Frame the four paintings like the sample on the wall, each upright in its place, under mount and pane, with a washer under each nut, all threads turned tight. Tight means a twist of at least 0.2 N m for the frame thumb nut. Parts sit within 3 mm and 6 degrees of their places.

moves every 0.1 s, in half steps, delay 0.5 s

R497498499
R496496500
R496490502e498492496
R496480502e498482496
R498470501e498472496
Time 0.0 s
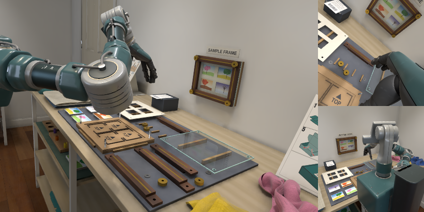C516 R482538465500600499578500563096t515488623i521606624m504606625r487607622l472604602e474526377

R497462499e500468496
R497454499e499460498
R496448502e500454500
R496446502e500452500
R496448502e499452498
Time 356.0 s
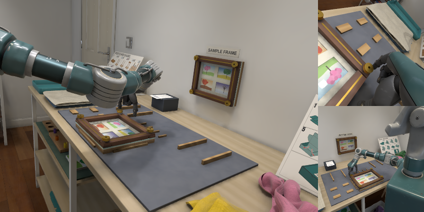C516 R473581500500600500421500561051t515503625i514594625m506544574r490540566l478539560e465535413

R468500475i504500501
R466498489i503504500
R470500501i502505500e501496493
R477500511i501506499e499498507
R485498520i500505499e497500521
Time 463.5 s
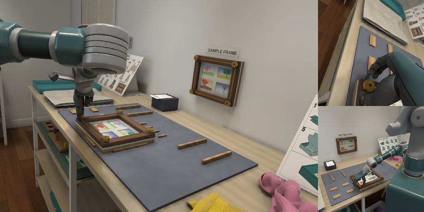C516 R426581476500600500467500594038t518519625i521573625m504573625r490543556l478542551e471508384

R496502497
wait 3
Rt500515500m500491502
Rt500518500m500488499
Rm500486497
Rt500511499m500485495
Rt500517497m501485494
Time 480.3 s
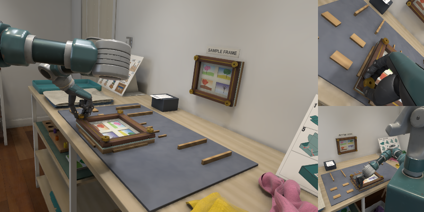C516 R427581476500600501576500565015t514532624i525560625m505564625r490543556l478542551e469516408

Rt501499500i500502500m500501500
Rt501499500i500502500m500501500
Rt501498500i500503500m500502500
Rt501493500i500509500m500507499r500499502l500499501
R497500499t501491500i499509501m501509499r500499504l501497503
Rt501494501m501505500r500497505l501498505
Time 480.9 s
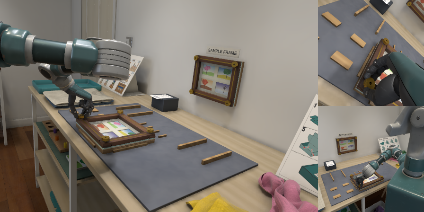C516 R426581476500600501576500565018t513530624i525560625m505566626r490543556l478542551e469516408

Ri499503500m501500500r500499506l500499503
Rl500500502
Ri500501500m500498500r500500504l500500502
Rm500499500r500500502
Rr500500502l501500502
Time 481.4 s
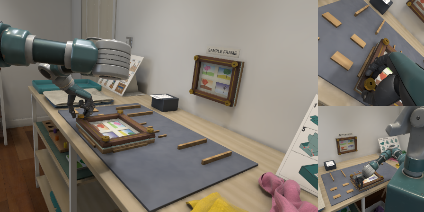C516 R426581477500600501576500565035t514522624i524570625m505574625r490542559l479539553e469516408

R497492499
R500474496500502500500l500500502
R507464488498494501500
R525470468498472501500l500500501
R538482449500452500500
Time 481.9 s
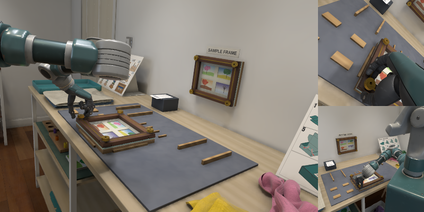C516 R426581476500600500576500565036t515521625i524572625m506573625r490540565l478539557e469516408

R546490438502440499500
R546496438502438499500
R544500439500436500500
R543500442499438498500
R544498444500440500500
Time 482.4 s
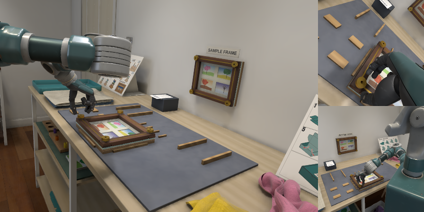C516 R430576473499600499568501573036t515521625i524572625m506573625r490540566l478539559e471513400

R542498445502442499500
R541498447502442499500
R541500447502444499500e464504448
R543500446500442500500e473508462
R543500442499438498500e481510474
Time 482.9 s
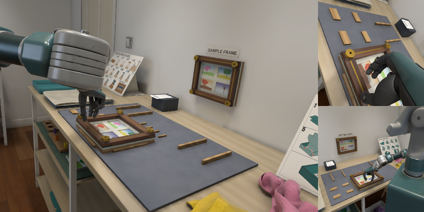C516 R442575457500600499521501598036t515521625i524572625m506573625r490540566l478539559e464512359

R542498440500436500500
R541498441500436500500
R536498450500444500500
R529498462500456500500
R517498479500474500500
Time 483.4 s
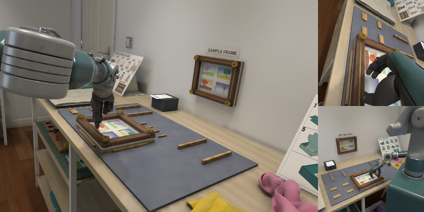C516 R453575443500600500471500596036t515521625i524572625m506573625r490540566l478539559e454513342

R505498491
R497498499499498498500
R497500499
R497500499
hold
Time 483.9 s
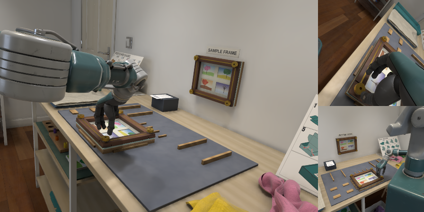C516 R463575430499600500431499573036t515521625i524572625m506573625r490540566l478539559e453514341

Rt500502500i500498500m500498500
R497510493
R495522485
R495528485
R496528491
R496518497
hold
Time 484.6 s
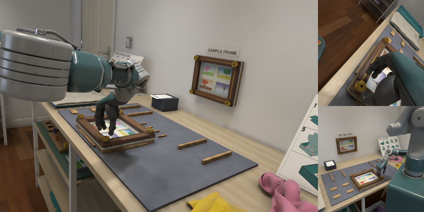C516 R463575429500600500430500571036t515521625i524572625m506572625r490540566l478539559e454514341

R498500501
hold
hold
hold
Rt500506500i500496500m500496500
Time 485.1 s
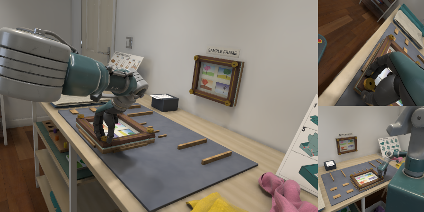C516 R463581427500600500430500571033t515523625i524570625m506571625r490540566l478539559e453514340

Ri500495500m500495500
Rt500506500i500495500m500495500
Rt500506500i500495500m500495500
Rt500505500i500495500m501500500
Ri500495500m500501500
Rt500500499
Rt501511496i499495498m500493497r500500499l500500499
Rt502522493i498491497m500488496r500500497l501500497
